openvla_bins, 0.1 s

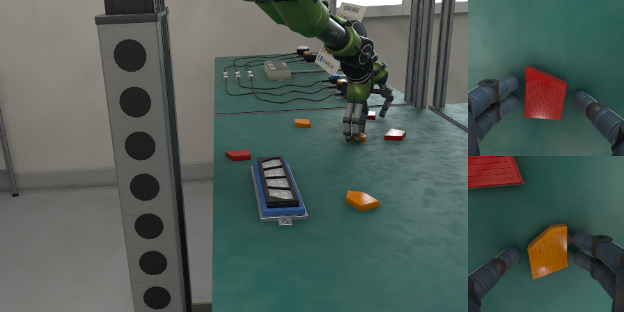R 327 -63 1333, 3 95 31, -50 29 -82, 58, tips 0 -38 146, 12 37 146, -12 37 146. L 411 -135 1524, 2 94 34, 96 8 -27, 58, tips 0 38 145, 12 -37 146, -12 -37 146. Base. Camera 420, -5 -94 -34

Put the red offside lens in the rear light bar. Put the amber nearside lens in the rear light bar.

128 128 128 128 128 128 117 128 128 128 128 128 128 128 128 128 128 128 128 128 128 128 118 128 128 128 128 128 128 128 128 128 128 128 128
